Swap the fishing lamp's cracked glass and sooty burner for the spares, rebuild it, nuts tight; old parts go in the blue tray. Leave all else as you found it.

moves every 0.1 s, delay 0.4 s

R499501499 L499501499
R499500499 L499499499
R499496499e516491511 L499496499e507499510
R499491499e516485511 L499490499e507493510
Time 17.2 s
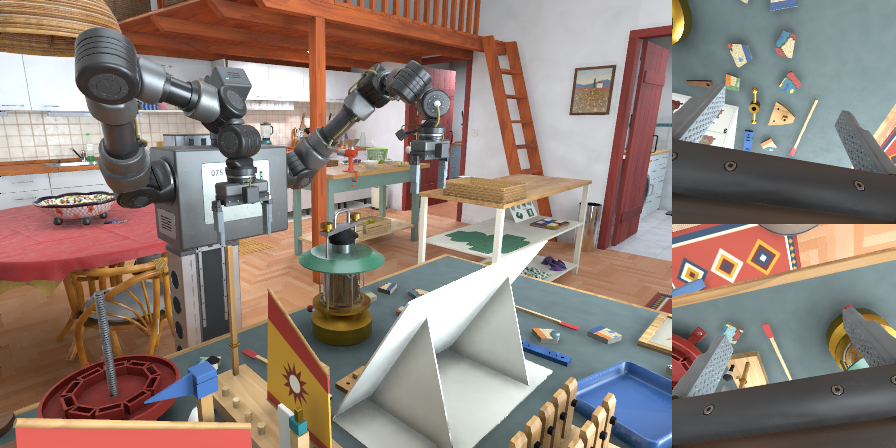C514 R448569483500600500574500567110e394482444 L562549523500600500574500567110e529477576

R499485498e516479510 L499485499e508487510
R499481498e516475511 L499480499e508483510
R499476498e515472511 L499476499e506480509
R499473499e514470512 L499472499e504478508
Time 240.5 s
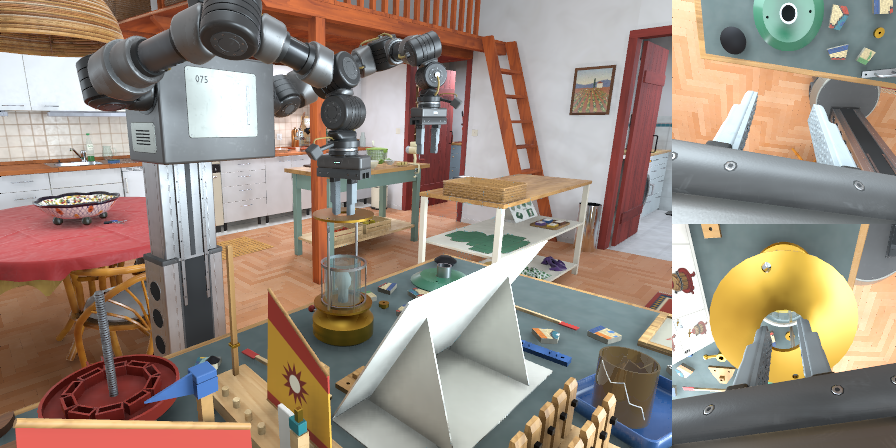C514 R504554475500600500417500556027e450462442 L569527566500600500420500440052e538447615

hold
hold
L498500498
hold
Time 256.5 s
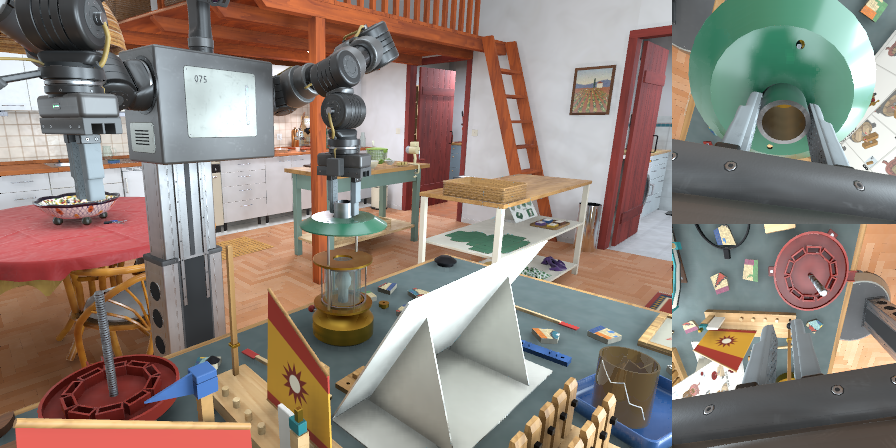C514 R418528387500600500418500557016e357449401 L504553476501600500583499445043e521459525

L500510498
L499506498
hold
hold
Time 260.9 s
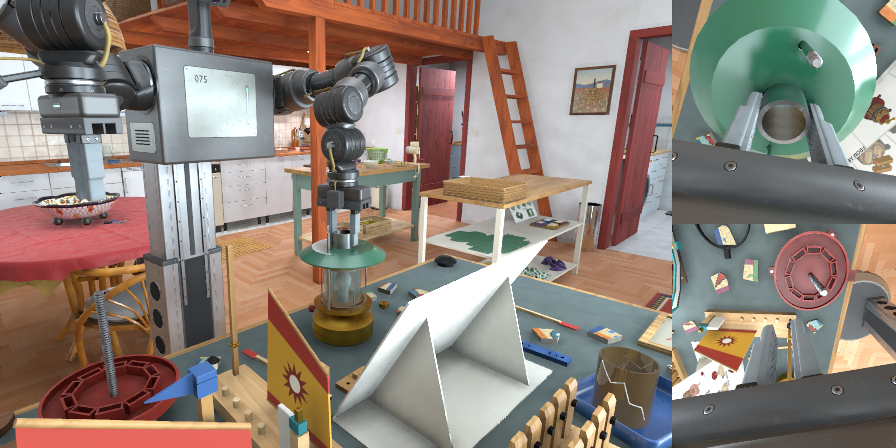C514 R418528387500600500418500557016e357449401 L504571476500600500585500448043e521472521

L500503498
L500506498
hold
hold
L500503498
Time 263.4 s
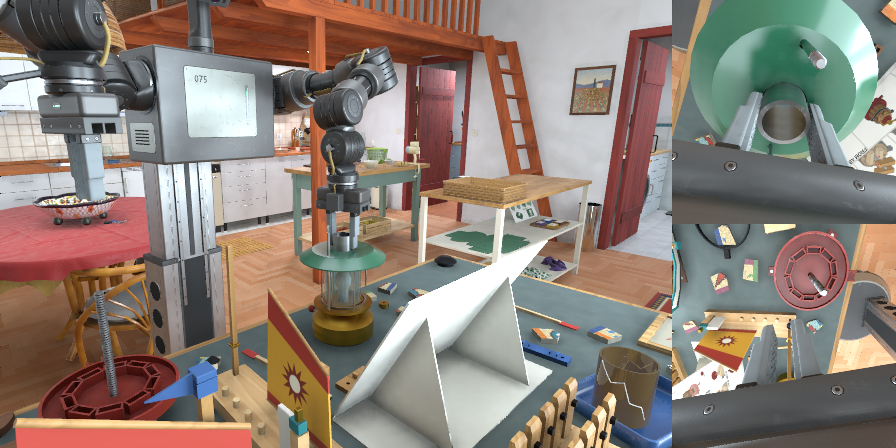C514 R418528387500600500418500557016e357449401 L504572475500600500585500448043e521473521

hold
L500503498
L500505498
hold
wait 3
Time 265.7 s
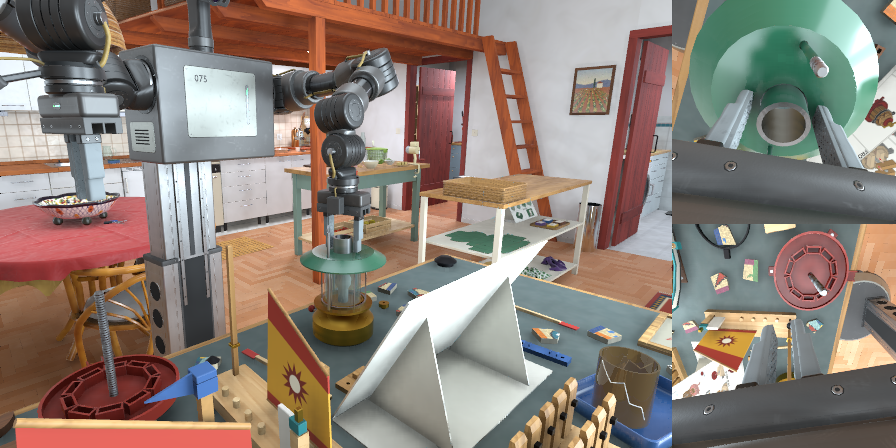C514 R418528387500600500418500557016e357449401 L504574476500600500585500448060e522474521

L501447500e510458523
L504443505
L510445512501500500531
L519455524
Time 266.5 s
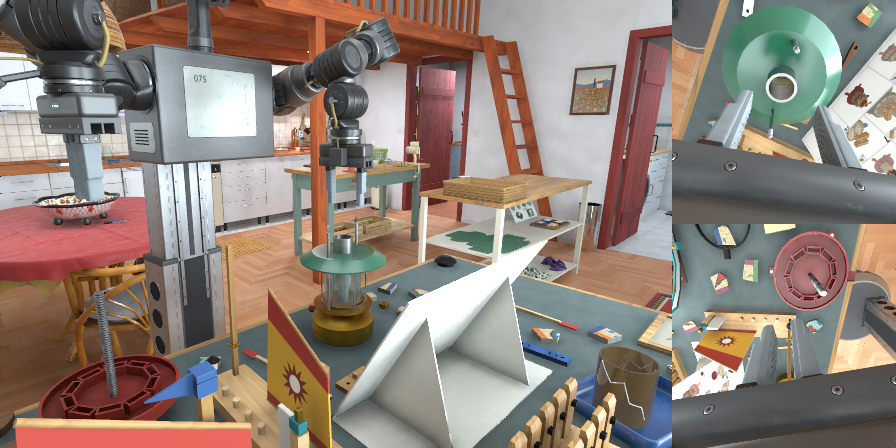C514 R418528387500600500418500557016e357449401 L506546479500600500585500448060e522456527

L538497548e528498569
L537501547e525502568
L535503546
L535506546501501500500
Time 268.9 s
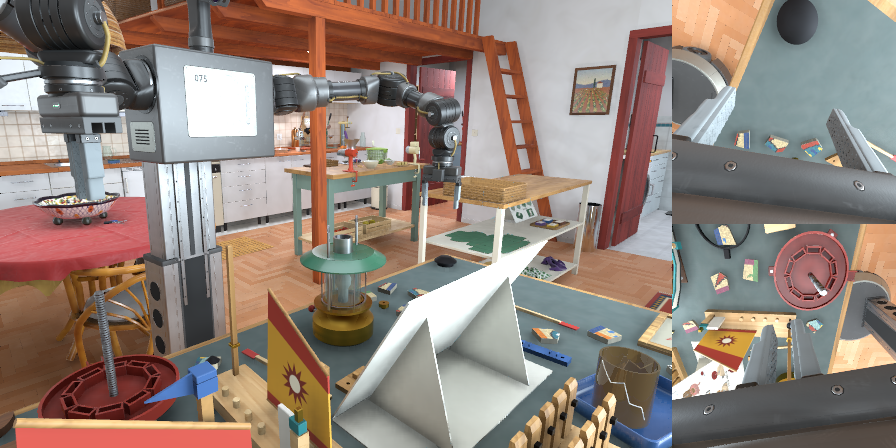C514 R418528387500600500418500557016e357449401 L586573581500600500584500445091e545475617

L506557509
L501549503
L498537500
L496520497
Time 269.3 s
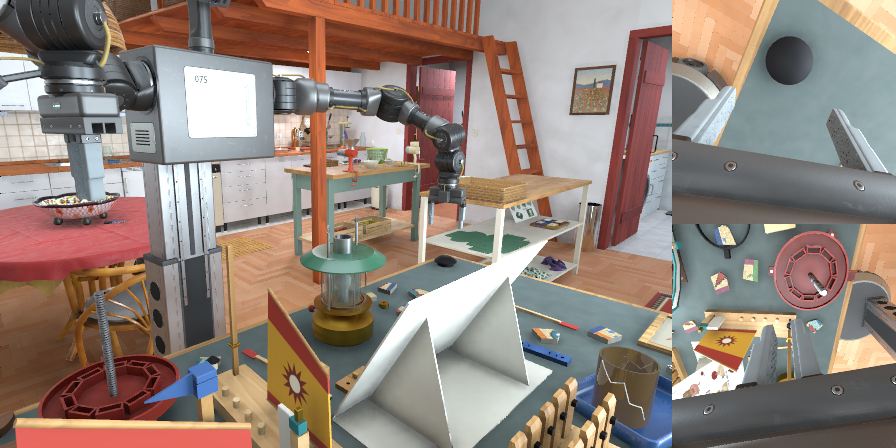C514 R418528387500600500418500557016e357449401 L594593592499600500583501444091e546488615

L496508497
hold
hold
hold
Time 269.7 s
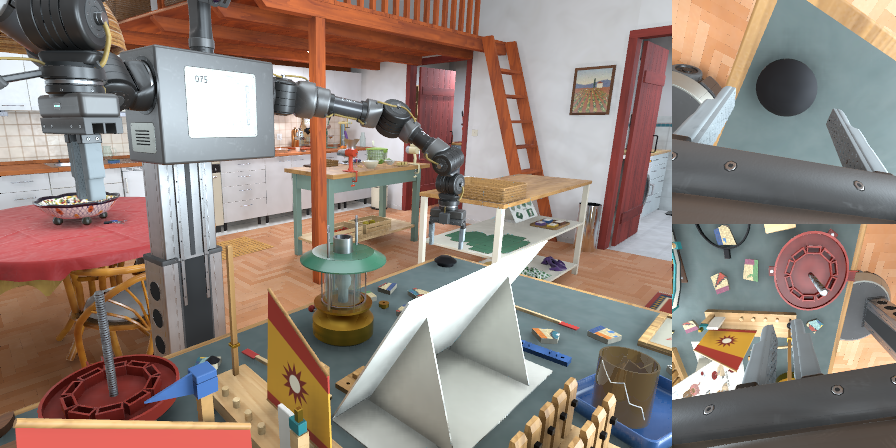C514 R418528387500600500418500557016e357449401 L596610594499600500583501444091e546500608

hold
hold
L497499499
hold
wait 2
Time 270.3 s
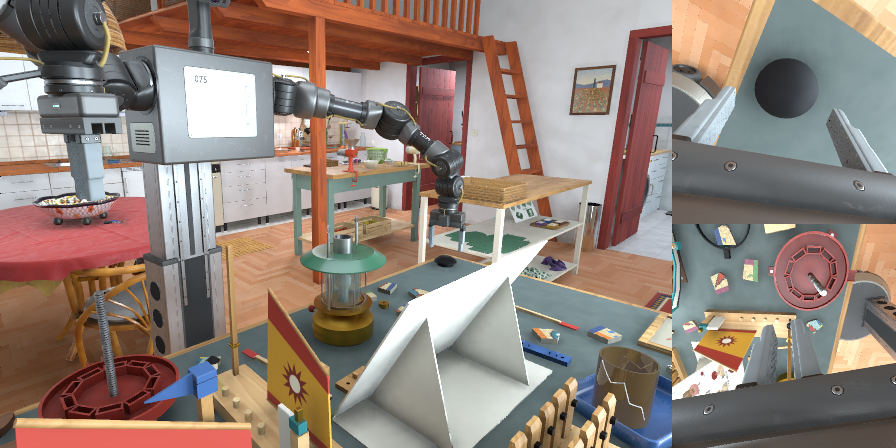C514 R418528387500600500418500557016e357449401 L596611594500600500583500444091e546502607

L498511498
L498523497
L497533497
L497532498
L496524499
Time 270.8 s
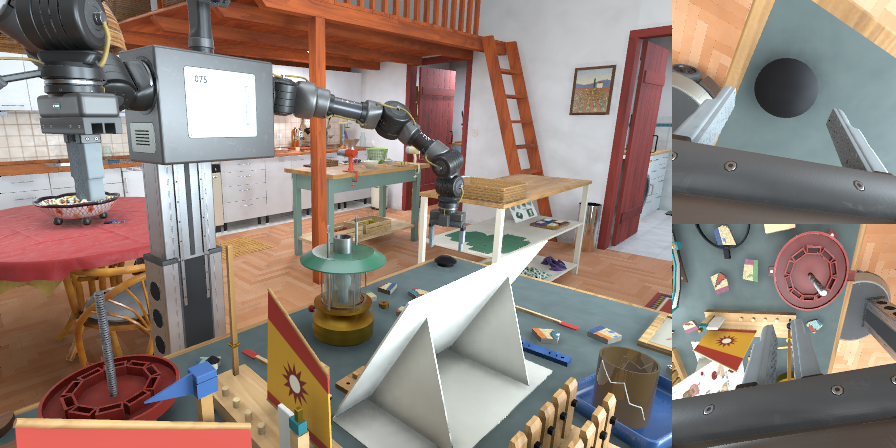C514 R418528387500600500418500557016e357449401 L596611594500600500583500444091e546502607

L495513499
hold
L494500500
hold
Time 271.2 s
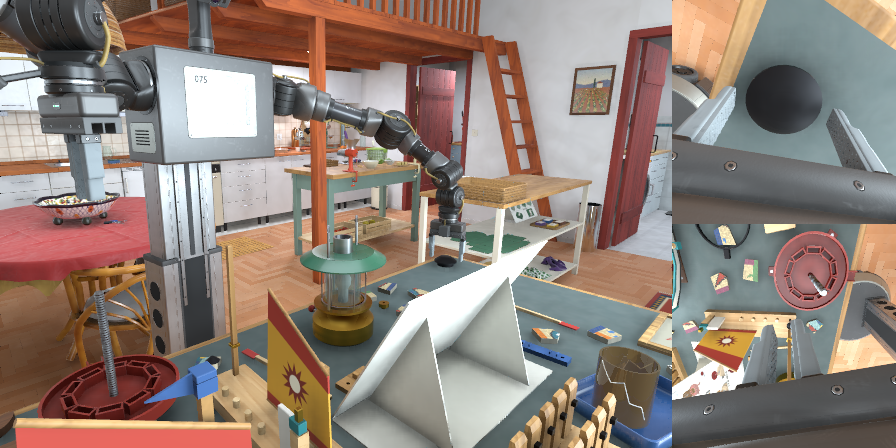C514 R418528387500600500418500557016e357449401 L597621593499600500583500444091e545511600

L495500500501499500460
L495499500501499500460
L495499500500500500460
L495499500500500500460
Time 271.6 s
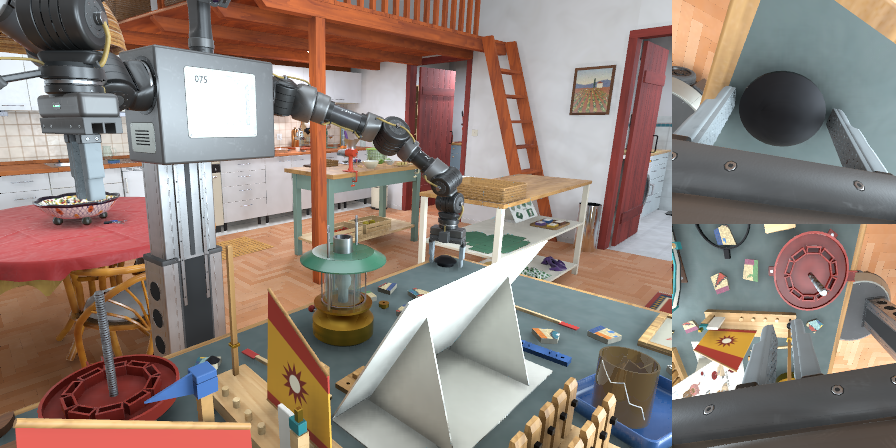C514 R418528387500600500418500557016e357449401 L597625593500600500583500444091e544514598

L494499500500500500490
L494499500500499500490
L495499500500499500490
L495499499
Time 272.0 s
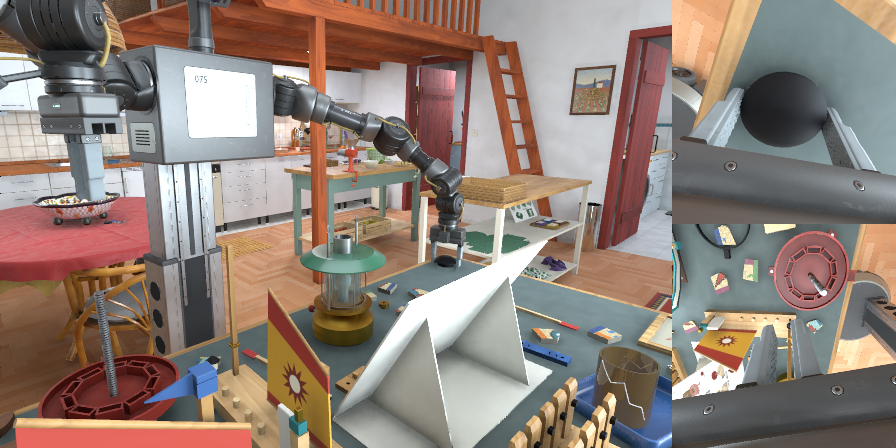C514 R418528387500600500418500557016e357449401 L597625593500600500583500444075e544514598

hold
hold
hold
hold
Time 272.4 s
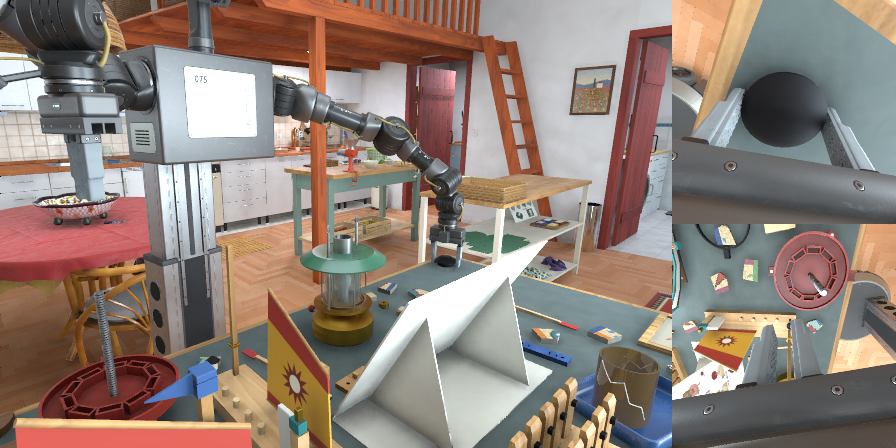C514 R418528387500600500418500557016e357449401 L597625593500600500583500445074e544514598

hold
hold
hold
L494499501
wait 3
L495490499
L495480499
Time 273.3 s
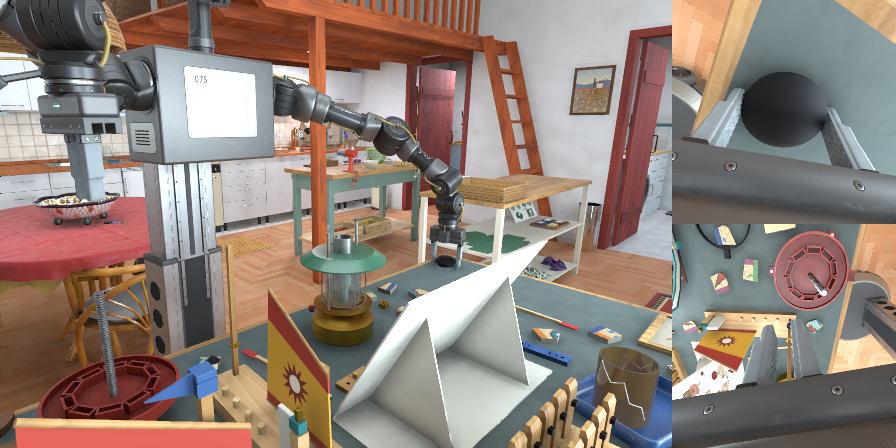C514 R418528387500600500418500557016e357449401 L597625593500600500583500445074e544514598

L495464498500500500500
L493452496e506467518
L491443490
L487442485
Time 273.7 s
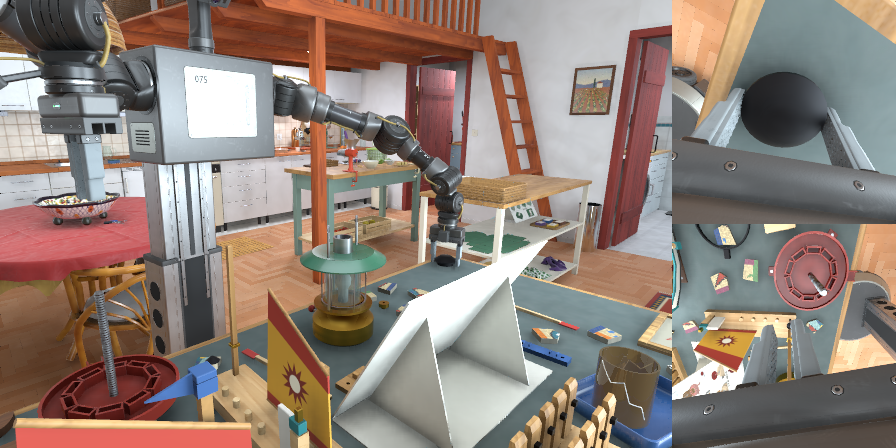C514 R418528387500600500418500557016e357449401 L596623593500600500583500445074e544514599

L483444479
L480447476
L478449472
L476451469
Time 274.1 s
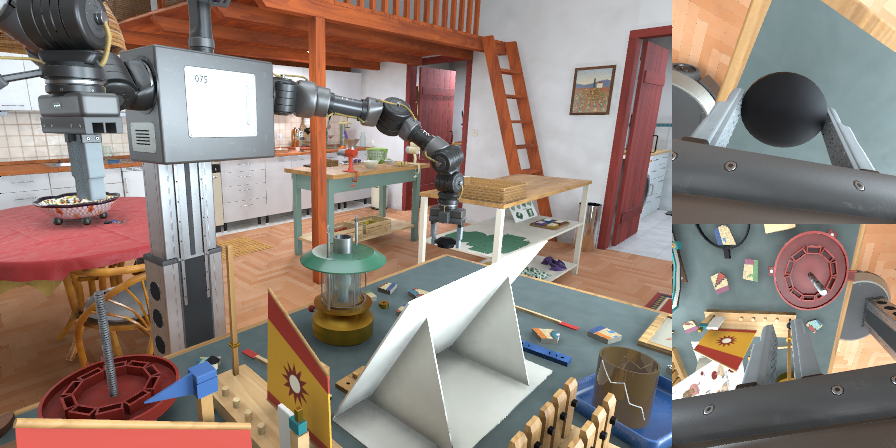C514 R418528387500600500418500557016e357449401 L595605591500600500583500444074e546499608

L474454465
L472457463e500481499
L470459461
L469460459e501479492
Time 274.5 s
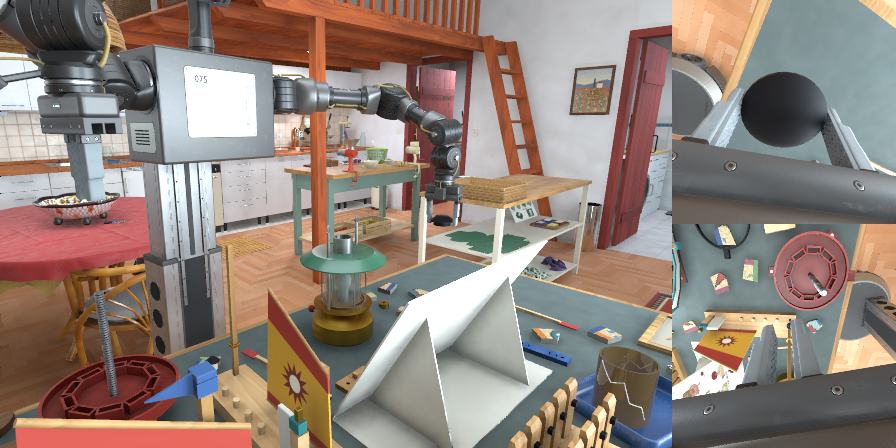C514 R418528387500600500418500557016e357449401 L588584582501600500583499444074e545486616

L468463458e501477489
L467465457e501474484
L466467456e501476481
L466469455500501500500e499473480
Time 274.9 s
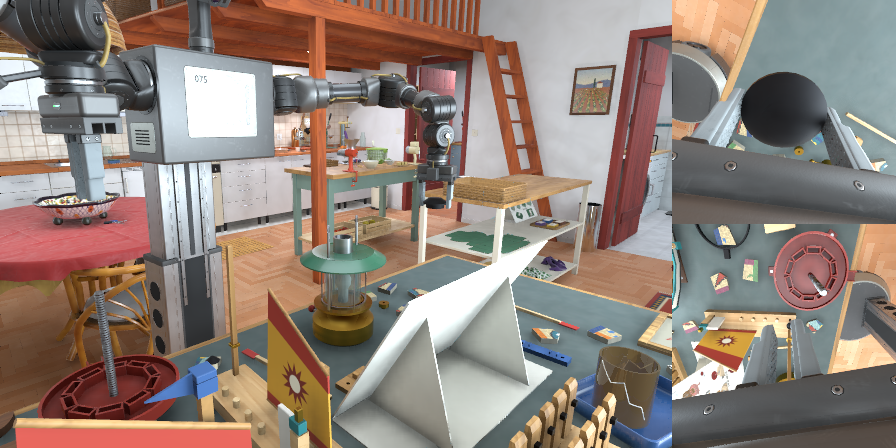C514 R418528387500600500418500557016e357449401 L578568569500600500583500445074e545477615

L466471454e498474478
L465473454e498478477
L465474453e498483475
L465477453e496481474
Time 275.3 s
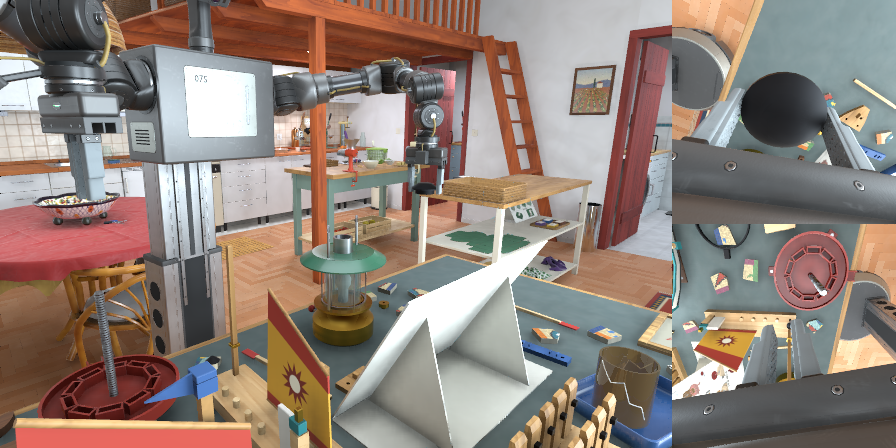C514 R418528387500600500418500557016e357449401 L565554554500600500583500445074e546467606

L464480453e493479472
L464481452e492481471
L462484451e493488470
L462486451e493492470
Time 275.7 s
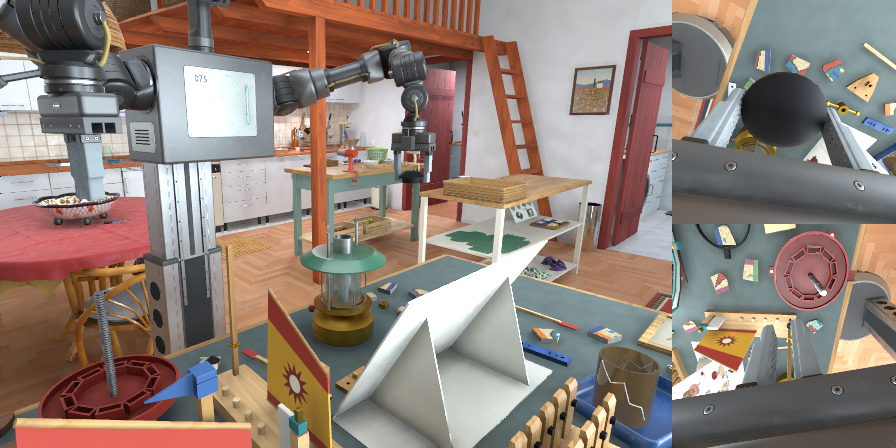C514 R418528387500600500418500557016e357449401 L551543535501600500583500444074e545454588

L463490451e492495469
L463493450e491498468
L463498450e490501467
L463503450e489504467
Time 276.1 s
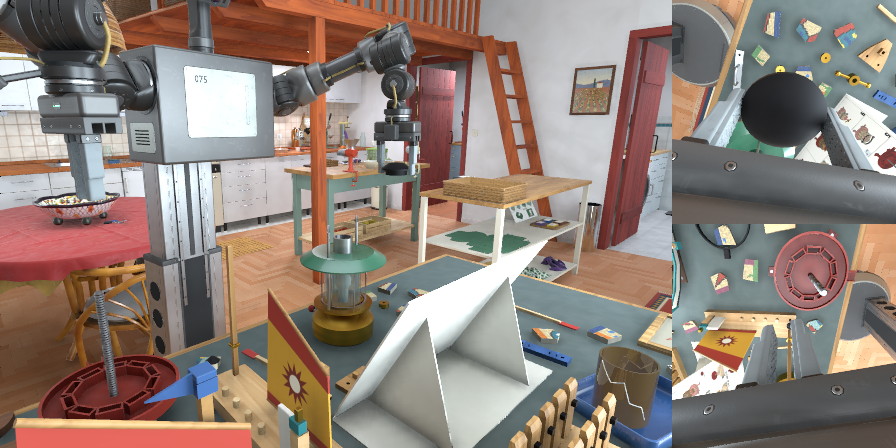C514 R418528387500600500418500557016e357449401 L538536519501600500583500444074e541447575

L463510451e489508467
L464516452e489513467
L467526455e491520469
L471536460e493527472
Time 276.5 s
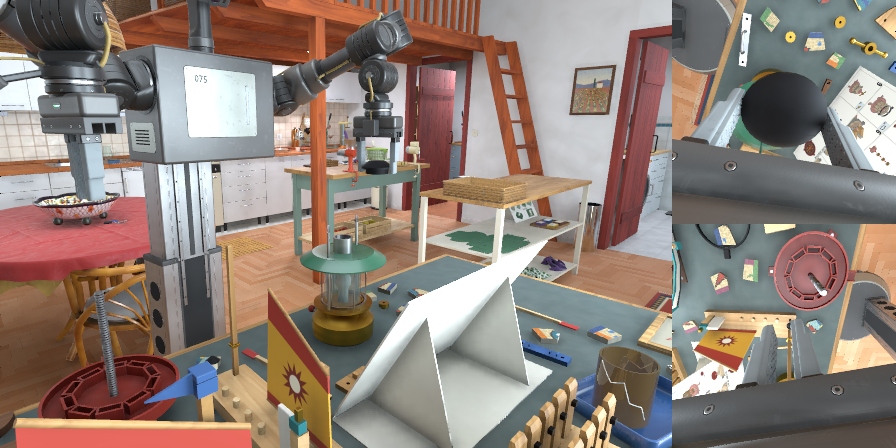C514 R418528387500600500418500557016e357449401 L524534501500600500583500444074e535445555

L477547469e498534478
L484552478e503537486
L492547487e508532496
L497537494
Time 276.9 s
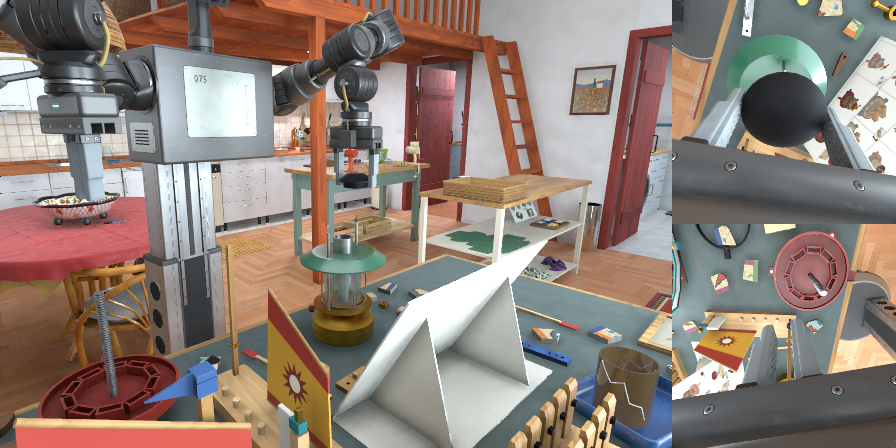C514 R418528387500600500418500557016e357449401 L510541483500600500583500444074e526449536

L500520497
L500509499
hold
L499501499
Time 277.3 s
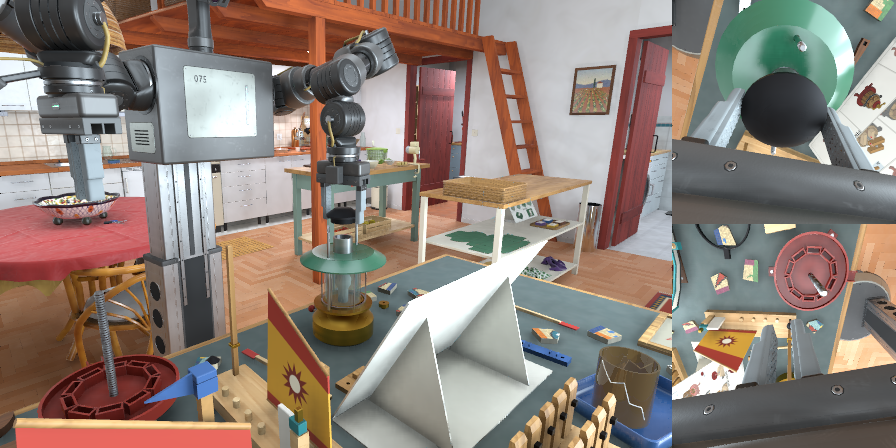C514 R418528387500600500418500557016e357449401 L504559476500600500583500444074e521462524

hold
hold
hold
L501501498
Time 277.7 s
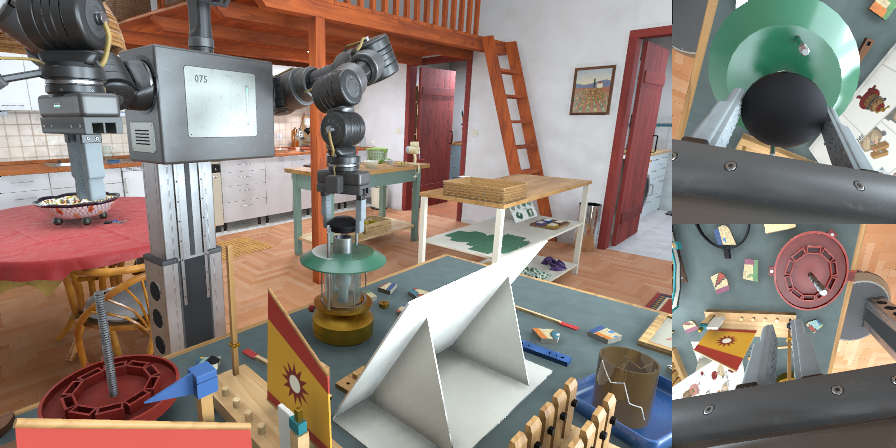C514 R418528387500600500418500557016e357449401 L504562476500600500583500444074e521466523

L501502497
hold
hold
hold
L499506498
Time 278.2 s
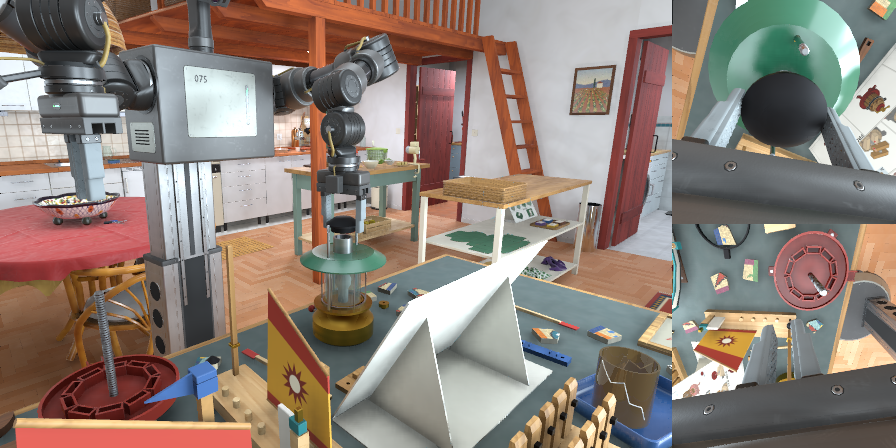C514 R418528387500600500418500557016e357449401 L504562476500600500583500444074e521466523

L499511498
L499514498
L500512498
L500511498
L500510498
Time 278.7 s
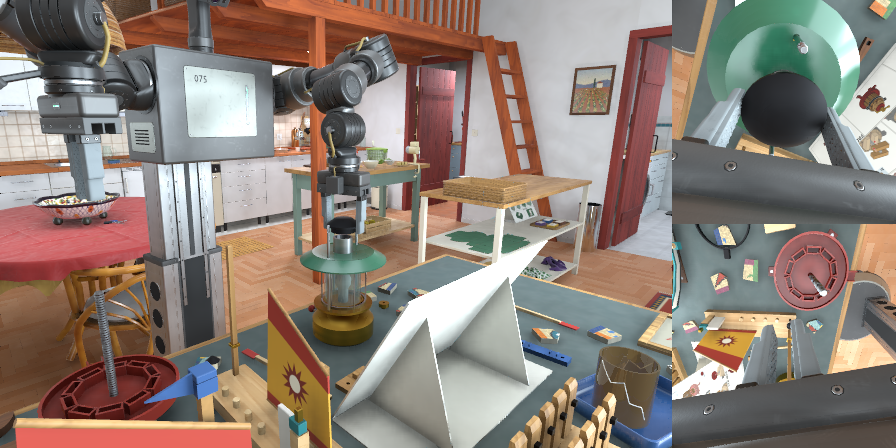C514 R418528387500600500418500557016e357449401 L504563475500600500583500444074e521467522

L500507498
hold
L500502499
hold
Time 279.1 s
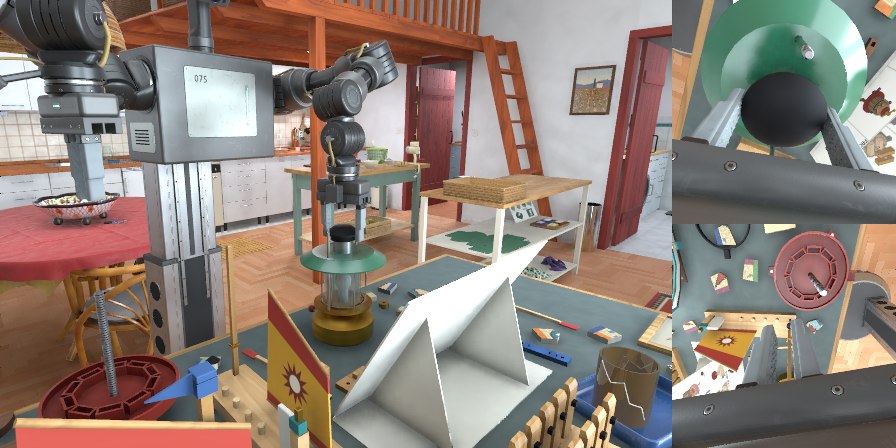C514 R418528387500600500418500557016e357449401 L504568475500600500583500444074e521470522

hold
L500502499501500500517
hold
L500502498500500500500
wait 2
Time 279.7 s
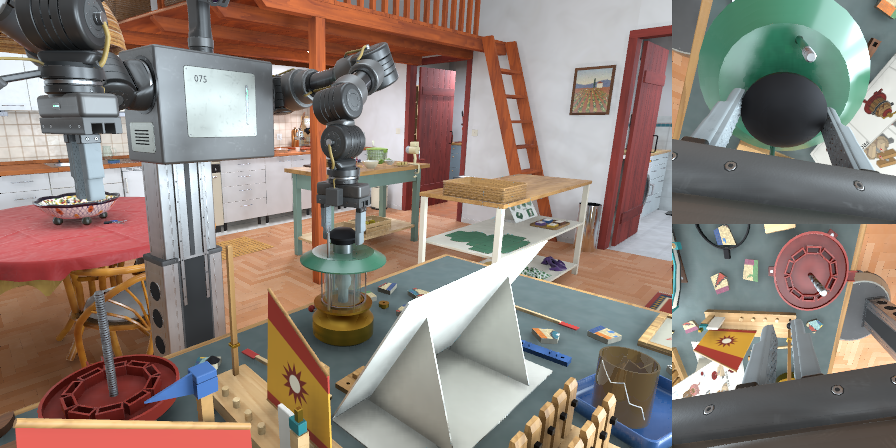C514 R418528387500600500418500557016e357449401 L504569475500600500583500444074e521471521

hold
L500494499
L500482499
L500468499
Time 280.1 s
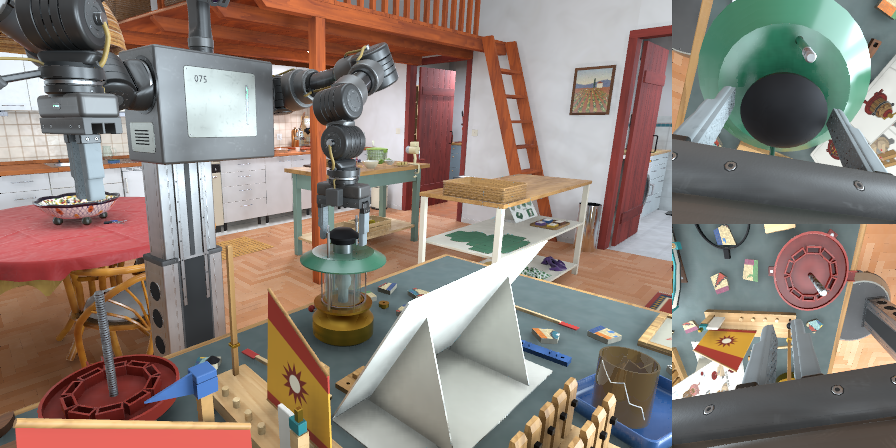C514 R418528387500600500418500557016e357449401 L504569475500600500583500444091e521471521

L500456499e510465522
L499454510501500500460
L497460528500500500460
L495476545500500500460
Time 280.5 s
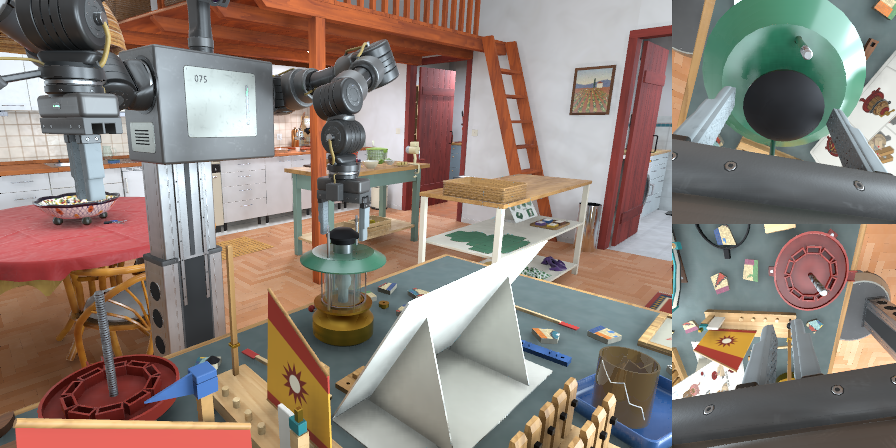C514 R418528387500600500418500557016e357449401 L504565475500600500583500444091e522469522

L495494555500499500460
L495514556501499500473
L496530552e532516543
L497543544501500501500e528527535
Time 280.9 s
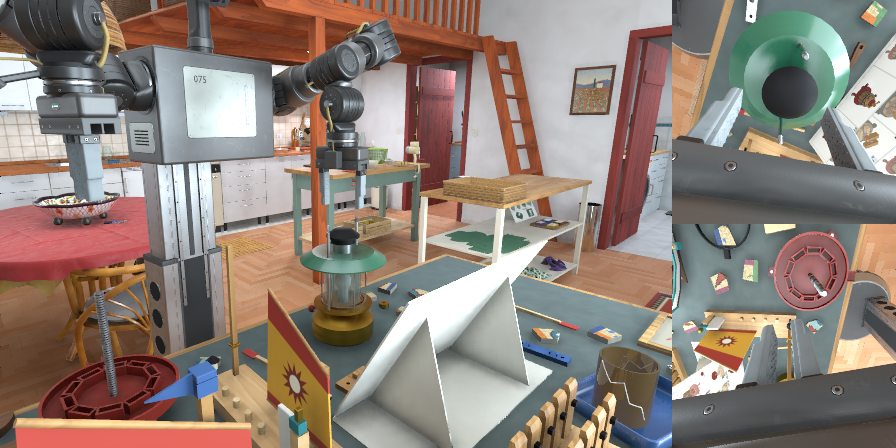C514 R418528386500600500418500557016e357449401 L503548482500600500583500444072e523457528

L497550535
L496555526
L496558519
L497560514
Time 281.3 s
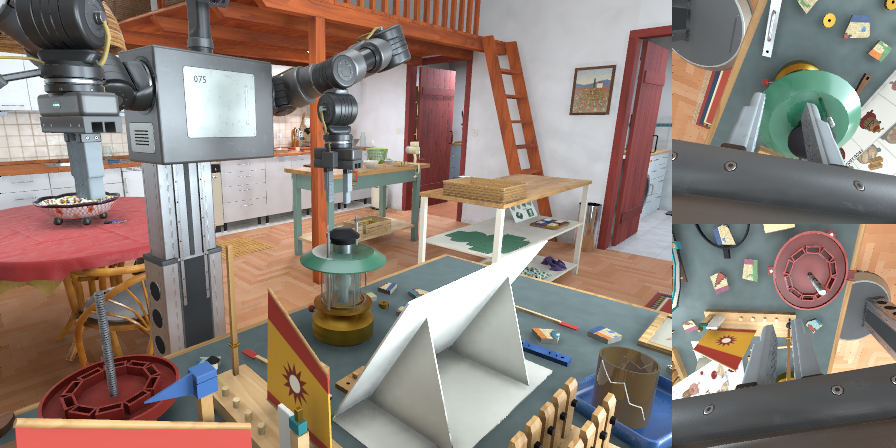C514 R418528387500600500418500557016e357449401 L502556505500600499583499445037e534459542

Re509492502 L499561510e511551517
L499563506e508551516
L499564503e505551516
L499557501e503547517
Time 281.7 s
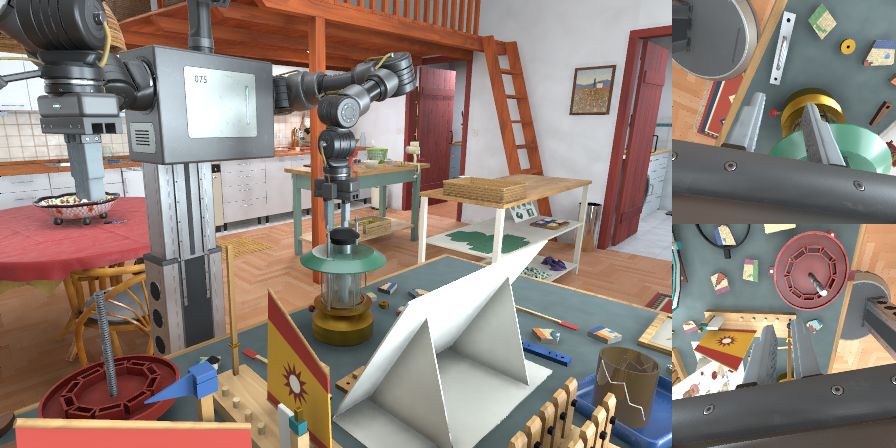C514 R418528387500600500418500557016e357449401 L501575514500600500583500445037e538472543

L500545500e503535517
L500529499
hold
L499504498
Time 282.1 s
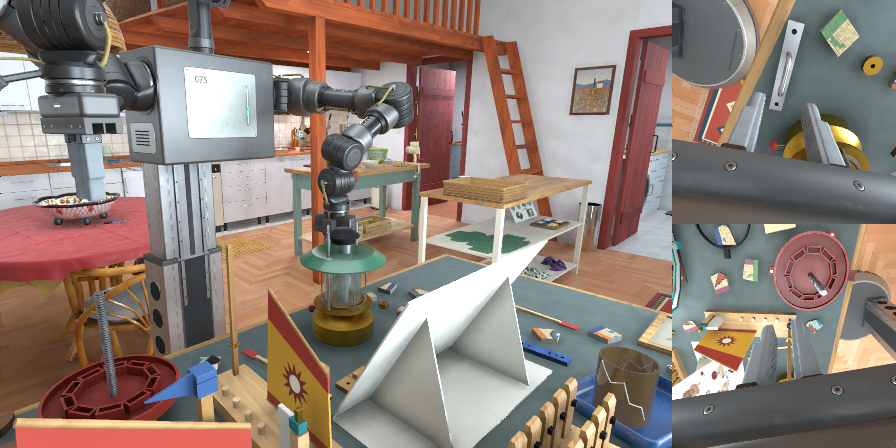C514 R418528387500600500418500557016e357449401 L501599516500600500583501445037e538492543

hold
hold
hold
hold
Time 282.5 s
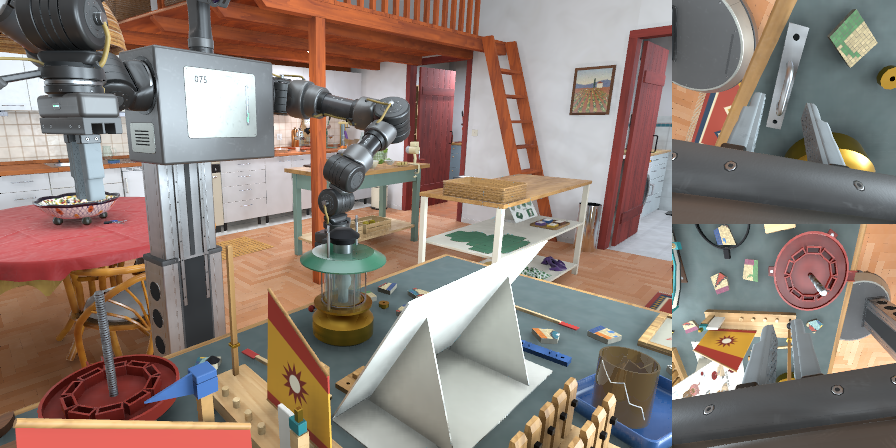C514 R418528387500600500418500557016e357449401 L501609517500600500583500445037e537502543

hold
L499500499
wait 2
L499501498
hold
L499508498
L500521499
L500533499
L500540499e500534521
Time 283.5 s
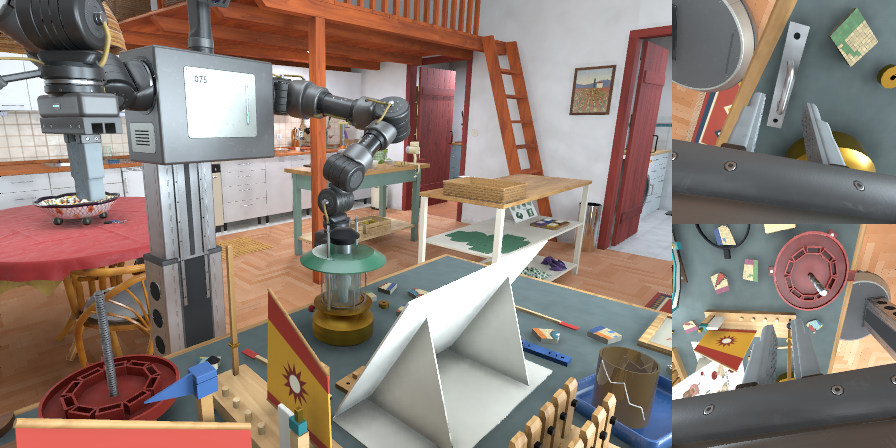C514 R418528387500600500418500557016e357449401 L500608516500600500583500445037e537502543

L500536499e500533523
L500525500e502523522
L500512499e505510518
hold
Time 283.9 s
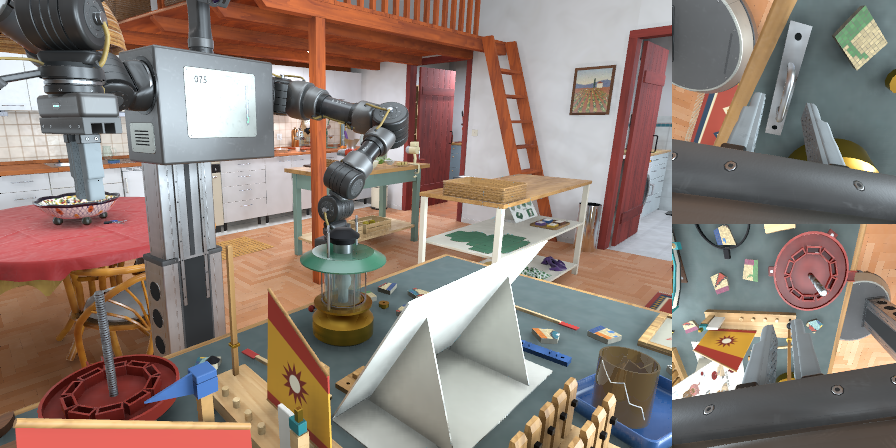C514 R418528387500600500418500557016e357449401 L500615516500600500583500445037e535507543

hold
hold
L499500499500501500462
hold
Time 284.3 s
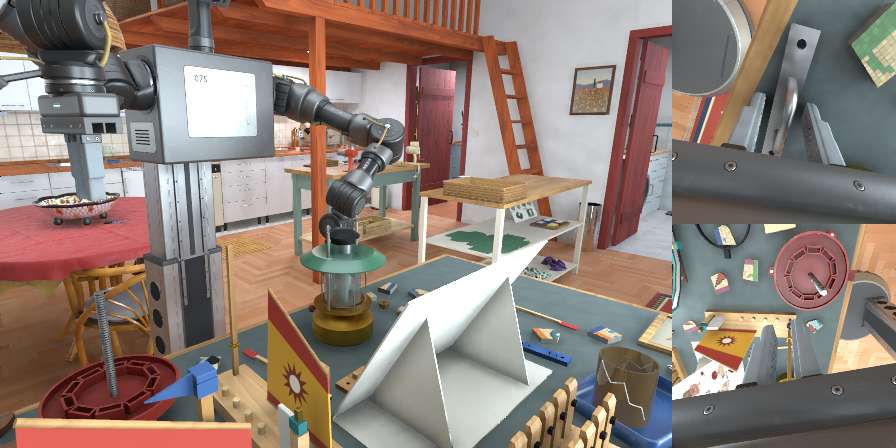C514 R418528387500600500418500557016e357449401 L501625516500600500583500445037e533517546

L500501499
hold
hold
hold
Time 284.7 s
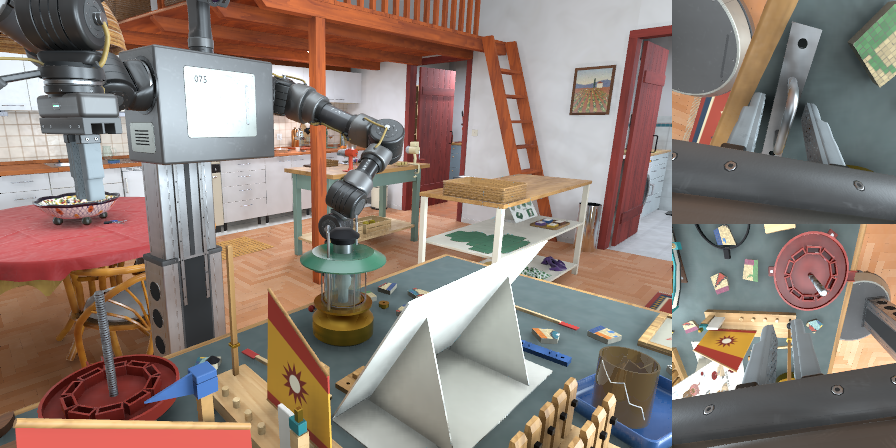C514 R418528387500600500418500557016e357449401 L500625516500600500583500444037e533517546

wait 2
L499493499
L499482499
L499465498
L499452498
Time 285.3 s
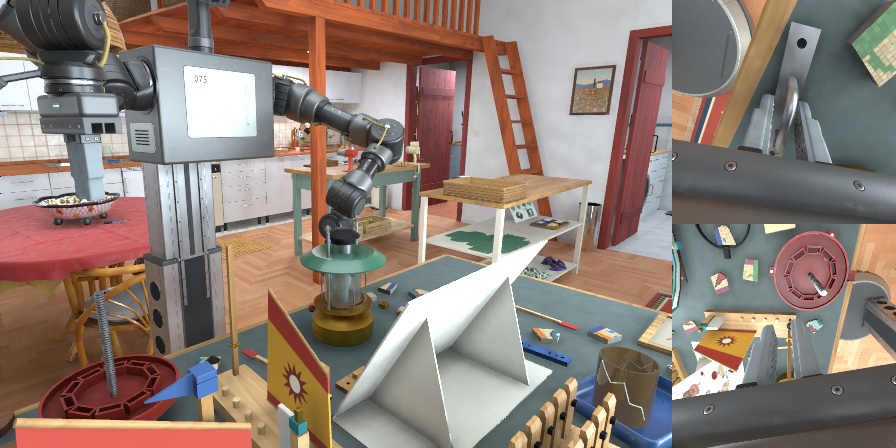C514 R418528387500600500418500557016e357449401 L501625516500600500583500444021e533517546

L499442498e518457513
L499439499e517451513
L499439499e515450514
L499439499e513449516
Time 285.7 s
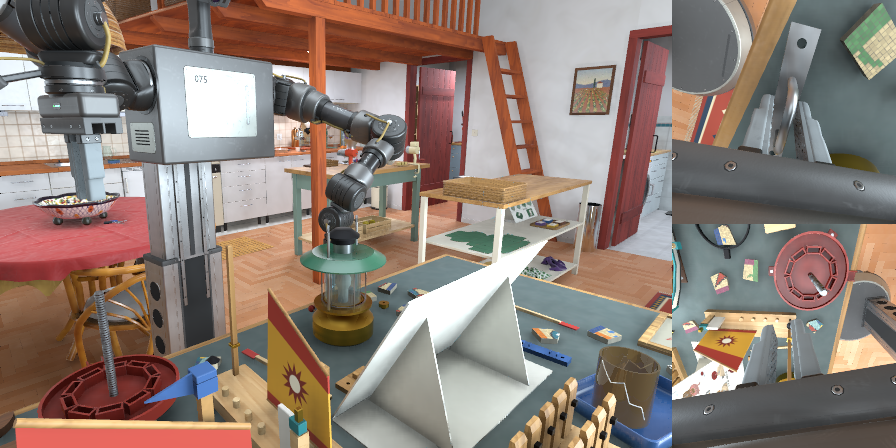C514 R418528387500600500418500557016e357449401 L501618516500600500583500444021e535513546

L499439499
L499439497
L500444489
L501449479
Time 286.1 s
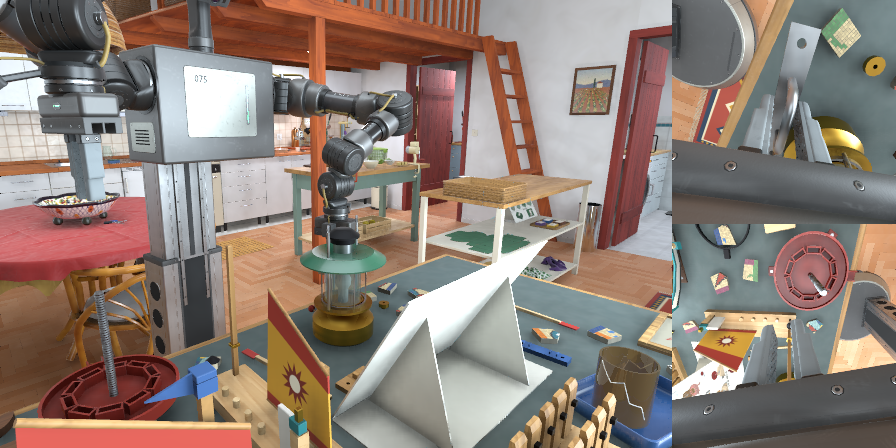C514 R418528387500600500418500557016e357449401 L501595516500600499583500444021e539495545

L502457465
L503463453
L504470445e489475490
L505474442e484472485
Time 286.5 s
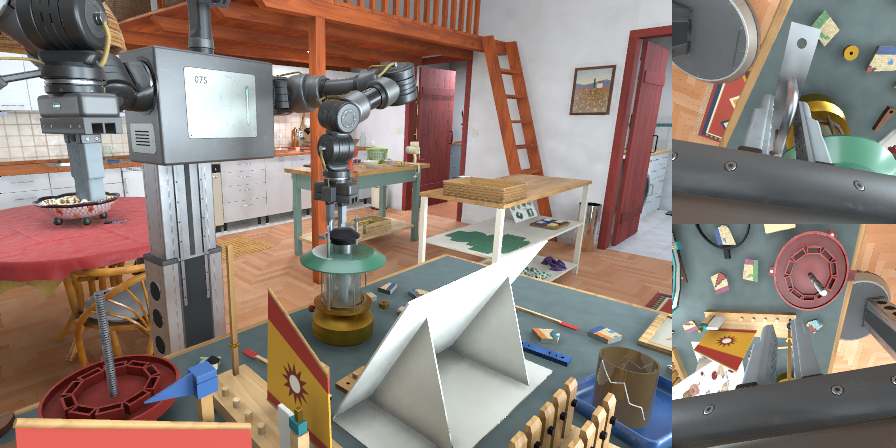C514 R418528387500600500418500557016e357449401 L501572515500600499583500444021e539476546

L505480440e482477482
L505487442e483487482
L504500454
L503509468
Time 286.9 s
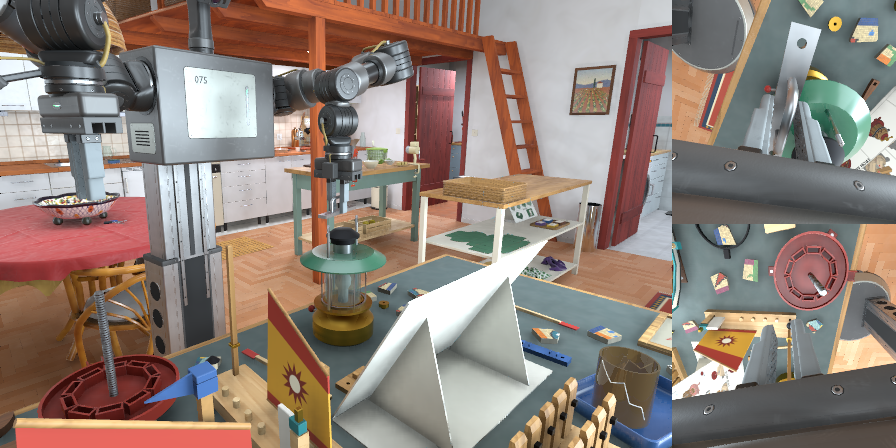C514 R418528387500600500418500557016e357449401 L502557500500600500583501444021e534464539

L502511484
hold
hold
hold
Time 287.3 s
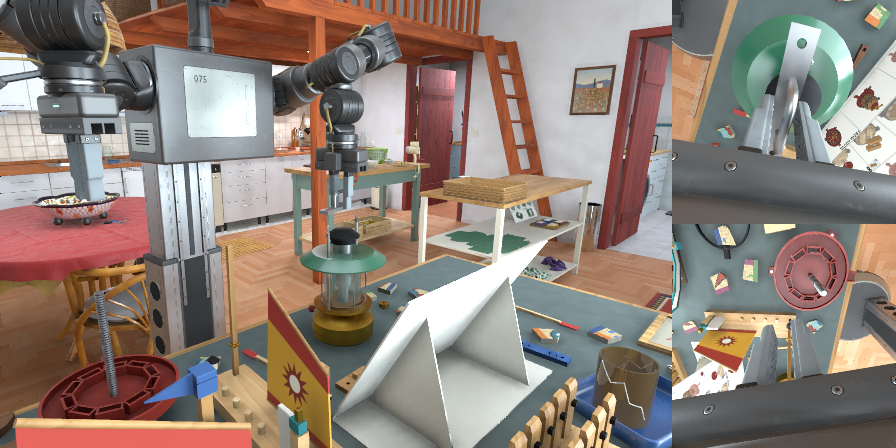C514 R418528387500600500418500557016e357449401 L503551479500600500583501444021e523458527

L500501499
hold
hold
L500502497
